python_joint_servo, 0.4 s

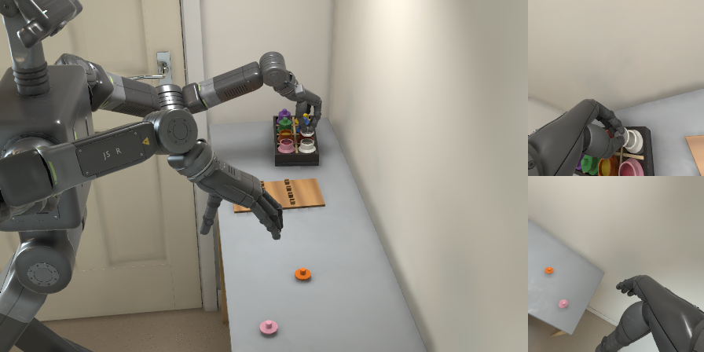R joints 3 119 14 124 98 -58 44, 383 -327 339, 0 0 -100, 100 0 0, 96, tips 15 -12 123, 21 106 124, 4 106 125, -13 107 122, -28 104 102. L joints 47 38 -19 75 24 -80 29, 602 439 113, 0 0 -100, -90 -44 0, 3, tips 15 -38 124, 24 -53 125, 5 -59 125, -10 -43 56, -22 -42 51. Torso joints 346. Base. Camera 360 -1267 1030, 6 84 -53, 100 -7 -1
right.servo_j([0.059, 2.071, 0.252, 2.169, 1.717, -1.019, 0.770])
right.gripper.move(0.096)
right.move_thumb(0.015, -0.012, 0.123)
right.move_index(0.021, 0.106, 0.124)
right.move_middle(0.004, 0.106, 0.125)
right.move_ring(-0.013, 0.107, 0.122)
right.move_little(-0.028, 0.104, 0.102)
left.servo_j([0.813, 0.655, -0.326, 1.302, 0.425, -1.398, 0.513])
left.gripper.move(0.003)
left.move_thumb(0.015, -0.038, 0.124)
left.move_index(0.024, -0.053, 0.125)
left.move_middle(0.005, -0.059, 0.125)
left.move_ring(-0.010, -0.043, 0.056)
left.move_little(-0.022, -0.042, 0.051)
torso.move(0.346)
base.move(0.000, 0.000, 0.000)

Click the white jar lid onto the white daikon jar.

left.servo_j([0.776, 0.636, -0.310, 1.242, 0.439, -1.328, 0.513])
left.gripper.move(0.000)
left.move_thumb(0.015, -0.054, 0.118)
left.move_index(0.023, -0.049, 0.123)
left.move_middle(0.005, -0.047, 0.119)
left.move_little(-0.021, -0.041, 0.051)
